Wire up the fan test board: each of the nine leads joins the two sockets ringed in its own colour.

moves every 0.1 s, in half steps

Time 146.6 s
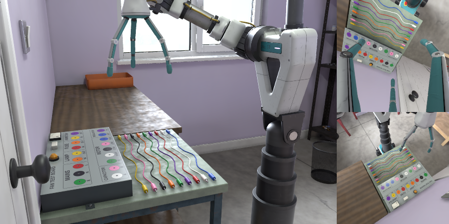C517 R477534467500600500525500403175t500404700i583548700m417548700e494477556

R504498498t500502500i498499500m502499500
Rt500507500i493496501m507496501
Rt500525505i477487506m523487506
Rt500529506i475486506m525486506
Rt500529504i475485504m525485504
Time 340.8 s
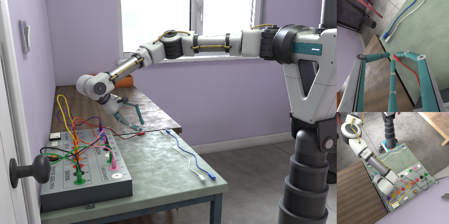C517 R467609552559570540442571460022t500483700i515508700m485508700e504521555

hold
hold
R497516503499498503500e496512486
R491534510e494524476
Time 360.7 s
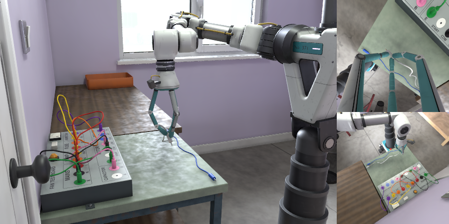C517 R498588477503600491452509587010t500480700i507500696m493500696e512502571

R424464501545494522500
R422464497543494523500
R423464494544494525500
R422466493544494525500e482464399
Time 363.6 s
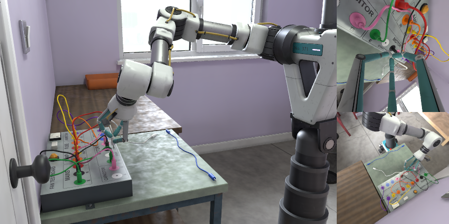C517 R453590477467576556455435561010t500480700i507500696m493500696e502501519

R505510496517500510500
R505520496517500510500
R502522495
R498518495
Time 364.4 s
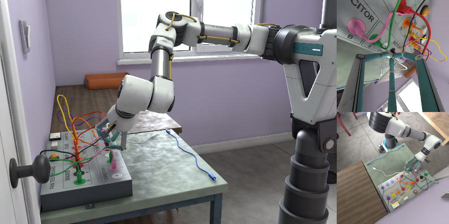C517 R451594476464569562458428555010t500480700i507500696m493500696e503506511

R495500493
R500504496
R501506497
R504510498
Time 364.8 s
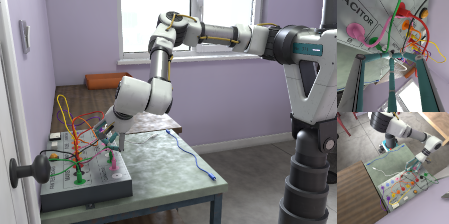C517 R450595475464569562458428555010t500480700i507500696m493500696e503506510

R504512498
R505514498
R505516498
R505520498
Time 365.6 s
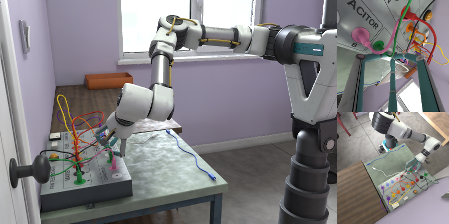C517 R451599474463569562458428555012t500480700i507506696m493505696e503509508

R507532497
R508534499i485490493m517491493
R508536499i485489494
Rm517489493
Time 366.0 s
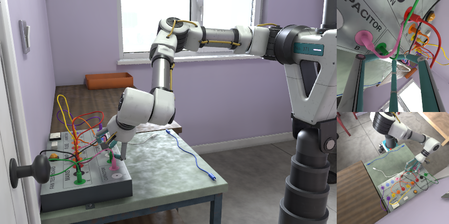C517 R451601474463568563459427555018t500480700i507511696m493510697e503511507

R508526499
Ri484486493
hold
hold
R504508500t500502499i506494502m495495502
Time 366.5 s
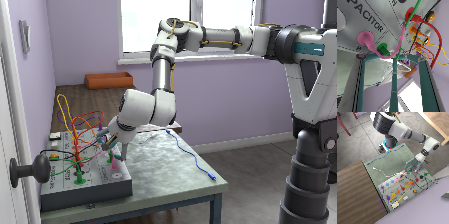C517 R451601473462568563459427555020t500481699i507513697m493512697e503512507

R502496499t500507498i500490500m501491500
R500492500t500507498e501488502
R500490500499500498500m504493498
R507484495t500496502i506497502m494504502
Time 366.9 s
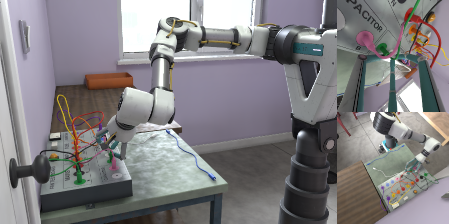C517 R451601473463569563458428555011t500488697i508510698m491504698e503510507

R510474489499498498500i508497502m493506502
R509440490499494492500i507500502
R507404495499488483500i502500500m498501500
R504378500499482472500i499501500m501500500e505428537
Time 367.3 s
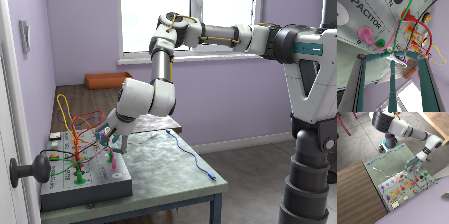C517 R452594472464570561454430554023t500484700i516507700m484509699e503506509

R502370505498476466500e508424542
R503368507498474461500e510428544
R505370511498472460500e512432543
R507372516498472460500e522418534
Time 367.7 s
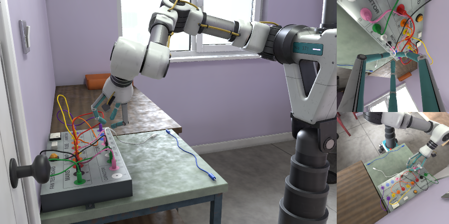C517 R453574473471578556434441547021t500484700i515508699m486509699e505493516

R508372523498472460500e524420535
R513376534498472460500e529416537
R518382547498472460500e532422547
R524396564498470460500e528434560
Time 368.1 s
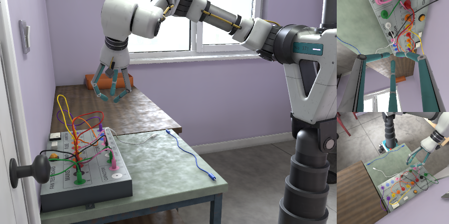C517 R454557476479583551418456538021t500484700i515508699m486509699e509480523

R530408579498470460500e532436569
R537428593499470459500e529452581
R539442603499472459500e524470590
R541460609499472459500e520486596
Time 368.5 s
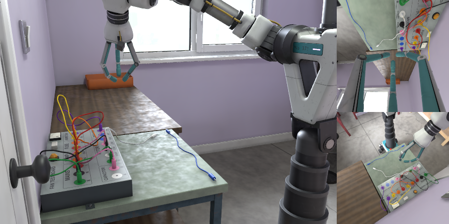C517 R459544489490587548406476523021t500484700i515508699m486509699e514470535

R541472613498472460500e528482593
R544486614498472460500e527488591
R546496615498472460500e522502591
R545508613499472459500e516520591
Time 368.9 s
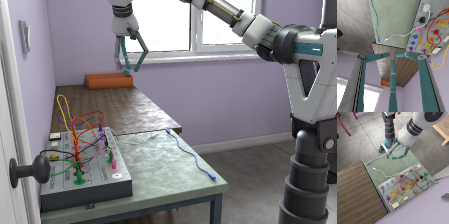C517 R467540509504589545400501506021t500484700i515508699m486509699e519468551

R543520612499472459500e513532588
R541532609499472459500
R539546603499472459500
R537562595499472459500
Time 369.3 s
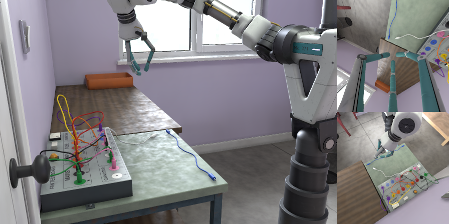C517 R474544527516587546403523490021t500484700i515508699m486509699e521473565

R533578584498470460500
R529592570498470460500
R522604556498472460500e484558522
R516612541498472461500
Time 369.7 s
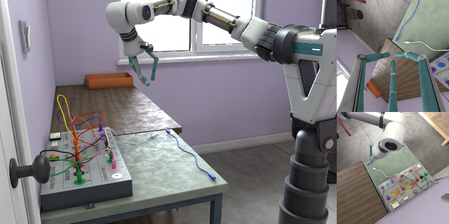C517 R480558540528583548414544475021t500484700i515508699m486509699e520483572

R511618530498472461500
R509622520498470461500
R506624513498470460500
R502626505498470460500e454570450
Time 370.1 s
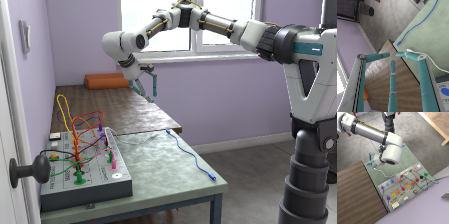C517 R481577544538576553431561462021t500484700i515508699m486509699e515493570

R503626501498472460500
R502626499498472461500
R502624499497472464500
R502612499497478473500
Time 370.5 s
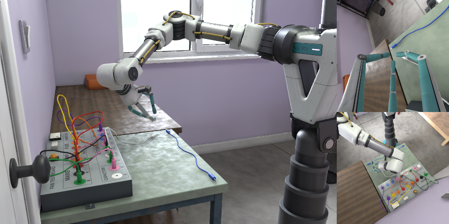C517 R482597545545567558453574452021t500484700i515508699m486509699e507505560

R504592498
R504562498499494494500e489538474
R504534498
hold
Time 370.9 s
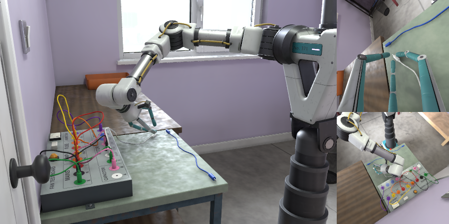C517 R482609545547564561461577449021t500484700i515508699m486509699e505512555

hold
hold
hold
hold
R495512504
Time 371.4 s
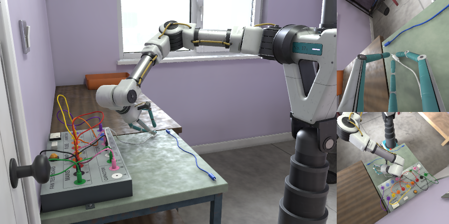C517 R482610545547564561461576449021t500484700i515508699m486509699e505513555

R491530508501500502500
R491544508
R494544507
R501532502
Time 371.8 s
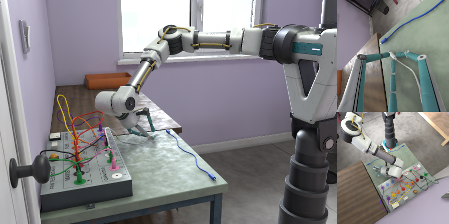C517 R480616546546564561461577449021t500484700i515508699m486509699e504516553

hold
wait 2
Ri500503501
Rm500503501
Rt500497500i477489490m523489490
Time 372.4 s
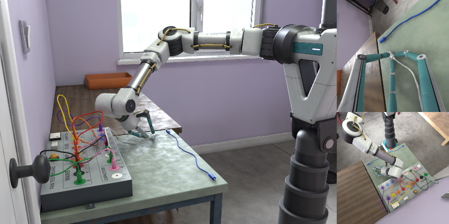C517 R480617546546564561460576449019t500484700i514506699m486506699e504518553

hold
hold
Rt500499500i485499495m515499495
Ri485501496
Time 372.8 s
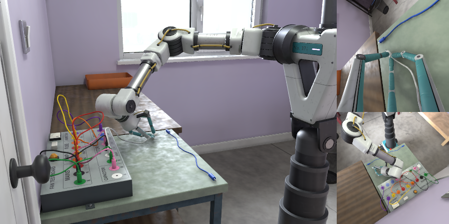C517 R480618546546565561461576449010t500480700i507498695m493499695e504518553

hold
Ri485499495
Ri485497494
hold
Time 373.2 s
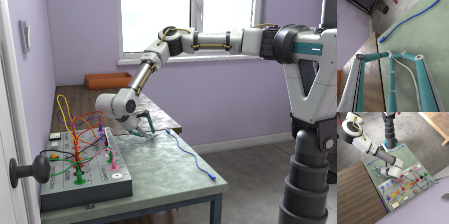C517 R480618546546565561461576449010t500480700i507500696m493500696e504518553

hold
R503452497498506510500
R506406493495512518500e519436548
R510366487493518529500e531410570
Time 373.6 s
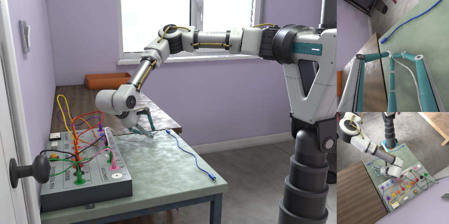C517 R480613546545567559457574449010t500480700i507500696m493500696e505514556

R516352478491522534500e541402574
R520354465490524537500
R520354452491526539500
R524362439491526539500
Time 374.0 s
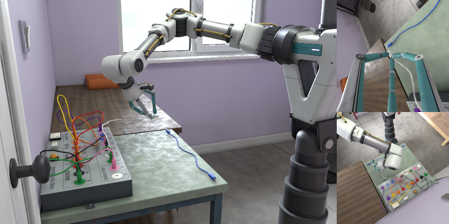C517 R482591541537578550437561452010t500480700i507500696m493500696e512499568

R523368429491526539500e537430530
R525378417491526539500e530434513
R525384408491526539500e526432500
R525394397491526539500
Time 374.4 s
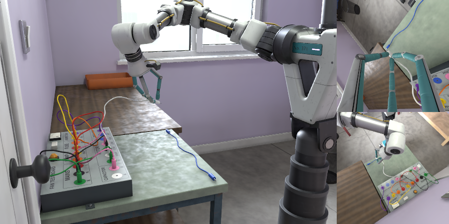C517 R484572528525587542419542460010t500480700i507500696m493500696e517487571

R522402390489526540500
R518412383489526540500
R516418377489526540500
R512428373489526540500e506440438
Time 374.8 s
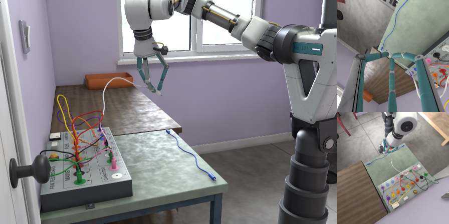C517 R486558510510593534407521470010t500480700i507500696m493500696e519477566

R507434368489526540500
R501442364489526540500
R496450362489526540500
R489458361490526542500
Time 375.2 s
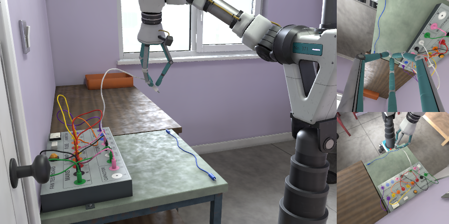C517 R485548489494595529401498484010t500480700i507500696m493500696e520468553

R483464361490526542500e502460394
R474472361490526542500e504466389
R466480362490526542500e504474385
R458494365490524542500e501490382
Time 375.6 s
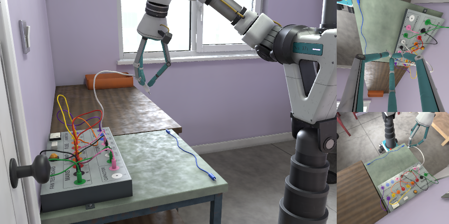C517 R479544467476593527403476499010t500480700i507500696m493500696e520462535

R449510369488524542500e500502380
R444534383488524542500e496516386
R442560397488524542500e492530392
R453592422490524542500e486542408
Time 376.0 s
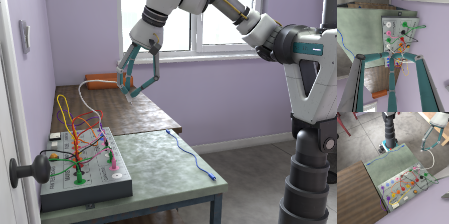C517 R469547447460588526412455514010t500480700i507500696m493500696e520463515

R464618448490524542500e483550422
R481636471490524542500e482556429
R493640484489522540500e482562434
R500628491491516530500e476570450
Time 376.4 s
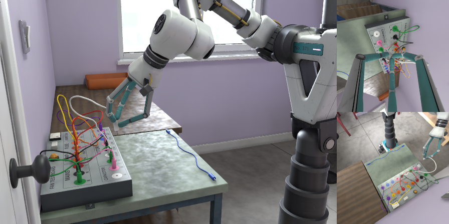C517 R463564441446579529425440526010t500480700i507500696m493500696e517471502

R503608497493510518500e466578473
R504586498e466574491
R503568501e466572502
R502556499e467572506
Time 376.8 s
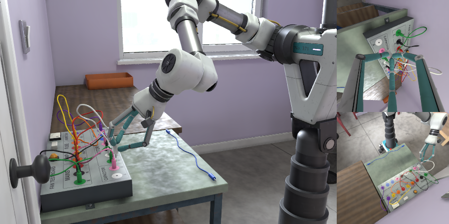C517 R463582440440575529433433533010t500480700i507500696m493500696e513482499

R502548499e474562505
R502534499
R503520501
hold
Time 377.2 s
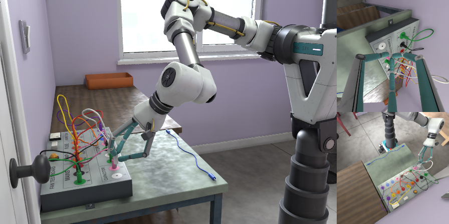C517 R462589440440575529433433533010t500480700i507500696m493500696e509490500

hold
hold
R504498498
hold
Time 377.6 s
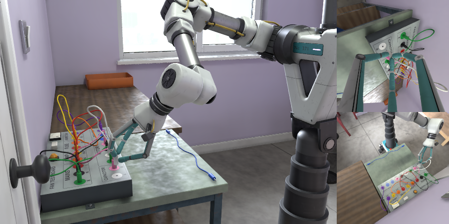C517 R463590440440575529433433533010t500480700i507500696m493500696e509490500

hold
hold
hold
hold
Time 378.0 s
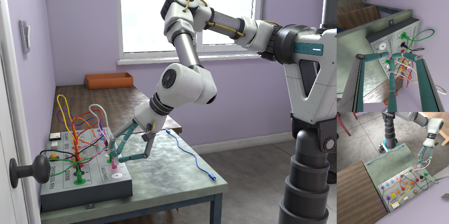C517 R463590440440575529433433533010t500480700i507500696m493500696e509490500

hold
R501510497502500499500
R500522496503500497500
R500528496502500495500
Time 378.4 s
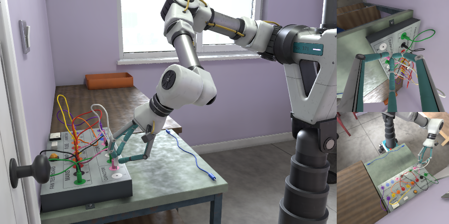C517 R463591440440575529433434532010t500480700i507500696m493500696e509491499

R501524497
R502518499
R502514499
R504514498
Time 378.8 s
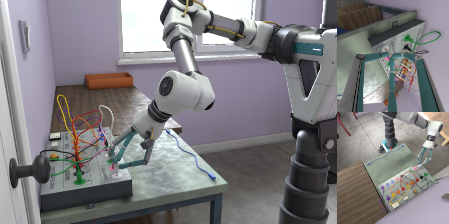C517 R462595440442576530431435532010t500480700i507500696m493500696e509494498

R504514498
R505514498e489532505
R505516498
R506520499e488538507
